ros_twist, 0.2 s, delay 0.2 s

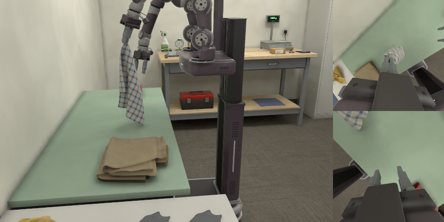R 393 -174 402, 19 23 -95, 88 -48 7, 49. L 448 93 619, 37 -6 -93, -70 -67 -24, 2. Base. Camera 330 1670 759, -5 -95 -32, -100 6 -2

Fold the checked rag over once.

right_twist: {linear: {x: -0.003, y: 0.003, z: -0.009}, angular: {x: 0.14, y: -0.13, z: 0.00}}
right_gripper: {position: 0.052}
left_twist: {linear: {x: -0.001, y: -0.001, z: -0.021}, angular: {x: 0.14, y: 0.08, z: -0.47}}
left_gripper: {position: 0.002}
cmd_vel: {linear: {x: 0.000, y: 0.000}, angular: {z: 0.00}}
